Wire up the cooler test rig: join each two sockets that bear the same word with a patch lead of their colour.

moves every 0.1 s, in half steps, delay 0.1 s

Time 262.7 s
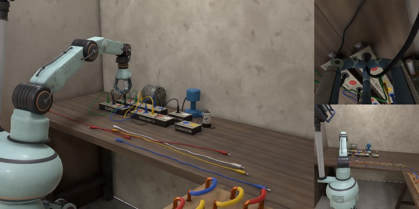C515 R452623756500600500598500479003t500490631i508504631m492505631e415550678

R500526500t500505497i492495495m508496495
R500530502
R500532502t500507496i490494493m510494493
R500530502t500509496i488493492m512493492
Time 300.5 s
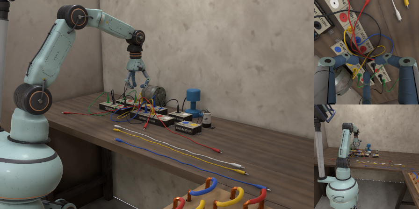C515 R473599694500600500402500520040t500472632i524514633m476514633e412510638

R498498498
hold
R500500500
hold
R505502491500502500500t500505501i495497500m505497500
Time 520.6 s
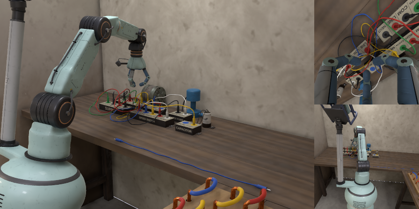C515 R473598694496600502536500593030t500477632i520512632m480512632e439522617

R482504393507424507500t500503499i494496497m506496497
R482508393507422505500t500500501i502500501m498501501
R482514395510420503500t500500501
R484520399512422502500i503502502m497502502
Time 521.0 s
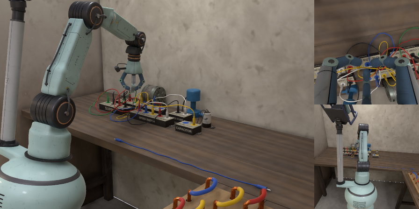C515 R469599670490599505480493598024t500479632i517510631m483510631e434508598

R484528399512422500500
R484534399510424497500
R483538401509428495500
R483540403507430493500
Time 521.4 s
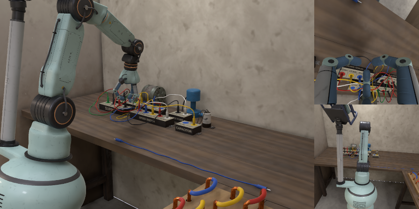C515 R465606648488599508430485570027t500478633i519511632m481511632e428501584

R485542403505436491500
R485542403503440490500
R484542411501450492500
R486542423501460494500
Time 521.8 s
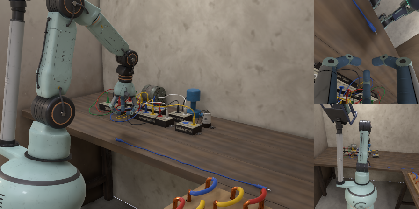C515 R462615627491599508405489530027t500478633i519511632m481511632e421497575

R490540444499474496500
R495536463498488498500
R498522482
hold
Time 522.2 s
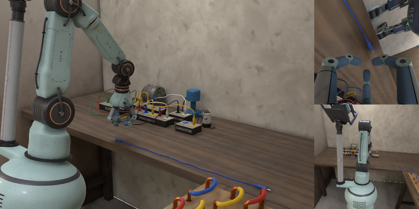C515 R460623616492599507401491515027t500478633i519511632m481511632e420497573

hold
hold
hold
R504526486
R506552475502502500500
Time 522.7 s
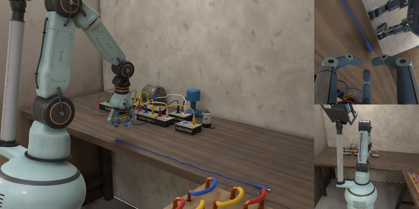C515 R461624615492599507401491515027t500478633i519511632m481511632e420497574

R506562475500504502500
R505560478498504500500
R504548486
R501534496
